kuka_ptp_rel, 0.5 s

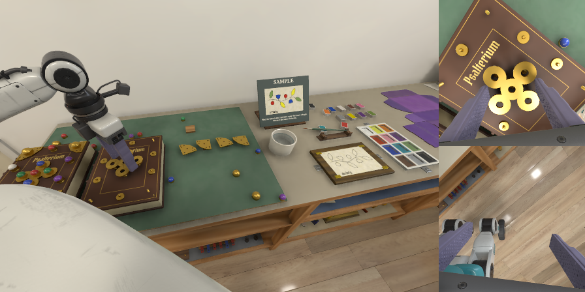R joints 152 67 -116 119 -55 107 -119, 311 -309 295, 0 0 -100, -17 -98 0, 128. L joints 130 102 -121 127 89 -101 20, 291 435 97, 0 0 -100, -11 -99 0, 75. Torso joints 333. Base. Head 27 46. Camera 142 37 483, 62 32 -72, 46 -89 0

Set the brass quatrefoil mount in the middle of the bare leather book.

L: PTP_REL {A1 -1.03, A2 0.41, A3 -0.60, A4 0.44, A5 -0.98, A6 1.27, A7 0.01}
L: GRIP(65.5)
